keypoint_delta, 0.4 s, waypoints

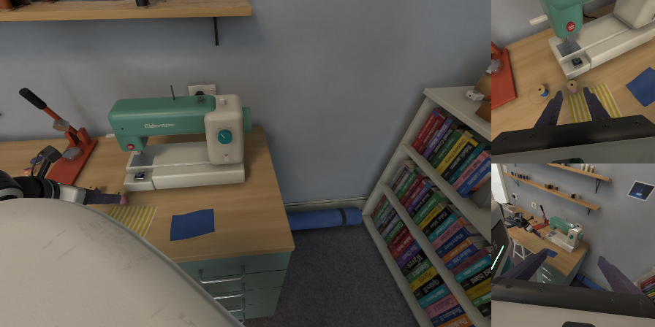R 217 103 81, -45 44 78, 84 -9 54, 128. L -383 510 410, 15 79 60, 97 0 -24, 53. Camera 585, 0 68 73, 100 0 0

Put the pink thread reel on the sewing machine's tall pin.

R500500500 L501507507495500501503500499
